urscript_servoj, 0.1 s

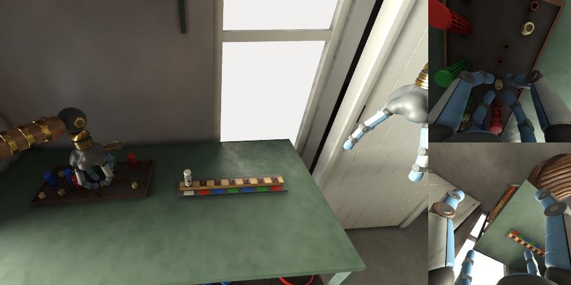R joints 70 103 -76 101 106 -101 -56, 628 -440 315, 0 0 -100, 0 100 0, 195, tips 0 -110 179, 109 0 179, 0 109 179, -109 0 179. L joints 72 88 -96 95 87 -84 94, 653 526 47, 0 0 -100, -33 -94 0, 40, tips 0 30 179, 30 0 179, 0 -30 179, -30 0 179. Torso joints 271. Base. Camera 123 9 679, 79 8 -61, 10 -99 0
servoj([1.2202, 1.8004, -1.3253, 1.7621, 1.8467, -1.7596, -0.9738]) # right
rq_move(0) # right
set_thumb([0.000, -0.110, 0.179]) # right
set_index([0.109, 0.000, 0.179]) # right
set_middle([0.000, 0.109, 0.179]) # right
set_ring([-0.109, 0.000, 0.179]) # right
servoj([1.2590, 1.5277, -1.6745, 1.6666, 1.5209, -1.4694, 1.6488]) # left
rq_move(202) # left
set_thumb([0.000, 0.030, 0.179]) # left
set_index([0.030, 0.000, 0.179]) # left
set_middle([0.000, -0.030, 0.179]) # left
set_ring([-0.030, 0.000, 0.179]) # left
set_torso([0.271])
set_base([0.000, 0.000, 0.0000])

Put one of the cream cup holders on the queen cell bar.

servoj([1.2588, 1.5240, -1.6770, 1.6653, 1.5170, -1.4673, 1.6482]) # left
set_index([0.030, 0.000, 0.178]) # left
set_middle([0.000, -0.030, 0.178]) # left
set_ring([-0.030, 0.000, 0.178]) # left
set_base([0.000, 0.000, -0.0004])
